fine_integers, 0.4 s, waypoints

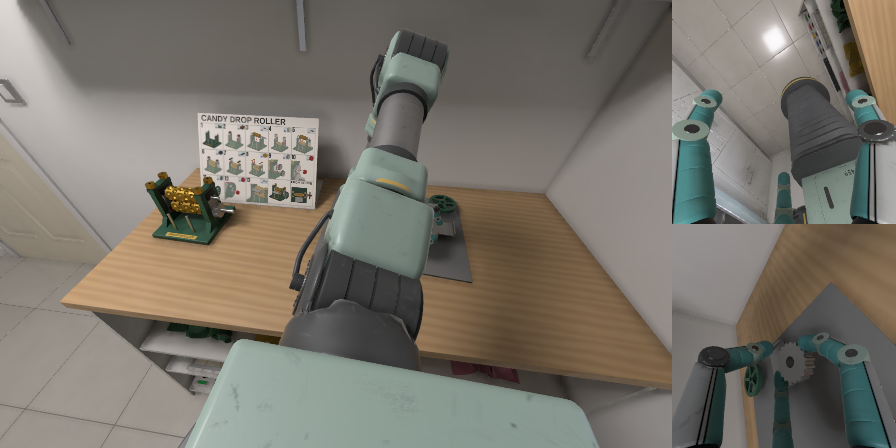R -128 -639 103, -86 -19 -48, 47 10 -88, 38, tips 0 -23 144, 27 11 146, -27 12 146. L 452 10 433, 0 0 -100, 0 -100 0, 142, tips 0 82 147, 71 -41 147, -71 -41 147. Base. Head -80 42. Camera 39 -86 584, 13 -73 -67, -98 -18 0
-12802,-63909,10315,-14239,-17619,10466,3829,0,-2261,14365,2670,1118,14569,-2742,1186,14592,45205,1032,43255,-31392,-2,36,14210,0,8199,14658,7109,-4104,14653,-7108,-4103,14654,0,0,0,-13937,7340

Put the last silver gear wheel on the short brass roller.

-1998,-62114,8099,-17071,-18011,5423,2396,0,-2240,14357,1419,806,14149,-1438,845,14176,45190,1099,43273,-31401,-5,16,14210,0,8201,14657,7110,-4105,14653,-7109,-4104,14653,-20,6,-1,-13922,7340
